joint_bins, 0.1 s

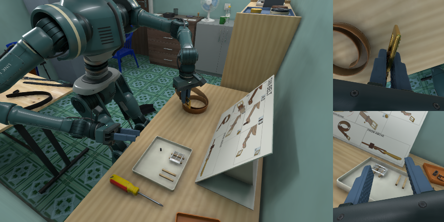R joints -44 59 -4 120 -107 -28 -59, 383 -317 119, 96 26 -5, 25 -83 49, 50. L joints 80 4 -92 71 -99 86 25, 487 -34 120, 0 2 -100, -68 -74 -1, 8. Torso joints 435. Base. Camera 650 -655 568, -30 72 -63, 92 38 -1

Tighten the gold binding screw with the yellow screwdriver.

130 116 135 124 135 138 121 116 127 128 128 128 128 127 128 1 129 128 128 128
